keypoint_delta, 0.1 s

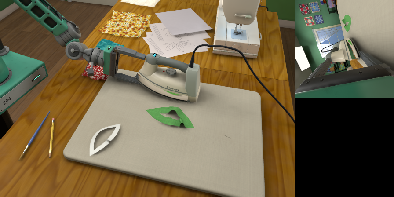R -27 638 872, 95 14 -27, -13 99 4, 110. Camera 730, 0 67 74, 100 0 0

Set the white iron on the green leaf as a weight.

R488494504506526498487514503
